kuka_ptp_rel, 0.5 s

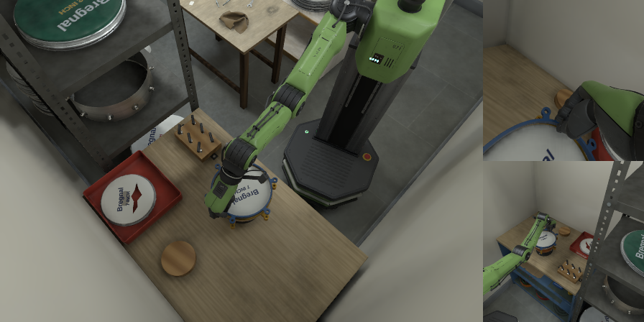R joints 65 7 47 -76 9, 767 -244 151, 1 4 -100, 97 -25 0, 0, tips 14 39 124, 24 50 125, 7 52 125, -10 44 56. Torso joints 637. Base. Camera 1030 -52 1116, -41 -21 -89, -46 89 0

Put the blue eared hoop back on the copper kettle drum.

PTP_REL {A1 -0.64, A2 0.08, A3 0.48, A4 0.31, A5 0.34}
GRIP(0.3)
SET_thumb({thumb_x -0.4, thumb_y -3.9, thumb_z 3.9})
SET_index({index_x 0.7, index_y 2.3, index_z 1.7})
SET_middle({middle_x -0.3, middle_y 2.4, middle_z 1.9})
